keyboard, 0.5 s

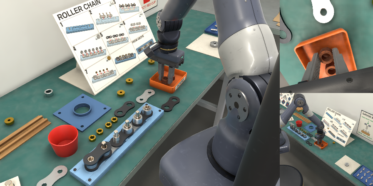R 95 564 827, 0 100 -1, -81 1 58, 28. Base. Camera 593, 0 61 80, 100 0 0

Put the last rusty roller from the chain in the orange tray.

> f7 x10
